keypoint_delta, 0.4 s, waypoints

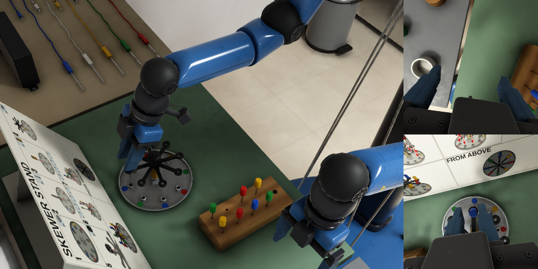R -136 839 631, -33 92 -19, -49 0 87, 26. L 207 823 404, -14 99 -10, -59 0 80, 94. Base. Camera 954, 2 77 64, 100 -3 0

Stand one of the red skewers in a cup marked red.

R643486466504500496500501504 L500500500 B500500500
